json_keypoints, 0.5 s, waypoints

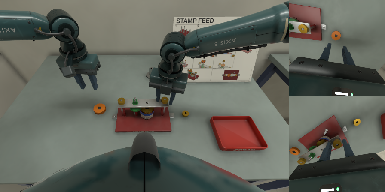R 424 -74 114, 1 0 -100, -28 -96 0, 36. L 457 200 153, 0 0 -100, 9 100 0, 36. Base. Head 0 50. Camera 106 0 512, 64 0 -76, 0 -100 0
{"right": {"points": [423.4, -73.8, 234.5, 432.2, -47.3, 114.5, 416.2, -101.1, 114.5]}, "left": {"points": [457.8, 199.9, 273.0, 460.0, 227.7, 153.0, 454.9, 172.0, 153.1]}, "base": [0.0, 0.0, 0.000], "head": [0.000, 0.871]}

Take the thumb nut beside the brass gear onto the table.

{"right": {"points": [423.6, -73.2, 235.0, 438.1, -63.1, 115.1, 410.3, -83.8, 115.0]}, "left": {"points": [457.9, 200.2, 273.3, 459.8, 228.1, 153.3, 454.8, 172.3, 153.3]}, "base": [0.2, -0.2, 0.000], "head": [-0.009, 0.863]}
